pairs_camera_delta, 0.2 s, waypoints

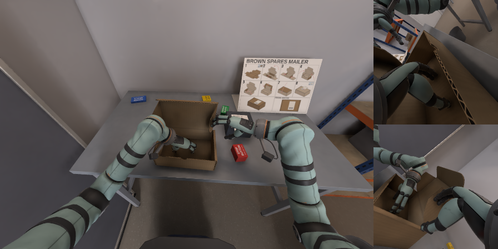R 125 23 463, -49 33 81, -72 -68 -16, 58, tips 13 3 104, 19 75 105, 3 74 105. L -14 118 548, 2 56 83, -100 4 0, 62, tips 12 -2 104, 18 -76 105, 3 -76 105. Base. Head 2 35. Camera 490, -1 -70 -72

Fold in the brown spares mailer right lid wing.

R: position x=-21 y=-13 z=+10 rotation rx=+5.2 ry=+6.4 rz=+3.9 grip=+2 thumb thumb_x=+0 thumb_y=+0 thumb_z=+0 index index_x=+0 index_y=+1 index_z=+0 middle middle_x=+0 middle_y=+2 middle_z=+0 | L: position x=-1 y=+6 z=+7 rotation rx=-0.4 ry=+0.1 rz=-0.3 grip=-15 thumb thumb_x=+8 thumb_y=-5 thumb_z=+1 index index_x=+0 index_y=+1 index_z=+1 middle middle_x=+0 middle_y=-1 middle_z=+0 | base forward=+0 left=+0 turn_left=+0.0 | head pan=-0.1 tilt=+0.0
